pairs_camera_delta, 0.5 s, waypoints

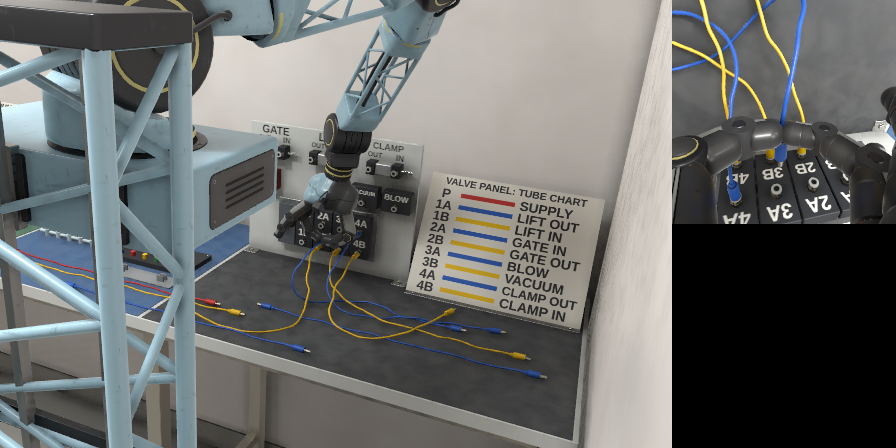R -34 40 1487, -21 83 52, -88 -39 26, 0, tips 0 -12 158, 30 95 176, 0 7 160, -30 95 176. Camera 1528, 6 -94 -34

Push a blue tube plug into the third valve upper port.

position x=+14 y=-2 z=+28 rotation rx=+0.3 ry=+1.3 rz=+0.1 grip=+1 thumb thumb_x=+0 thumb_y=+8 thumb_z=-4 index index_x=+0 index_y=-4 index_z=+1 middle middle_x=+0 middle_y=-12 middle_z=-7 ring ring_x=+0 ring_y=-3 ring_z=+1
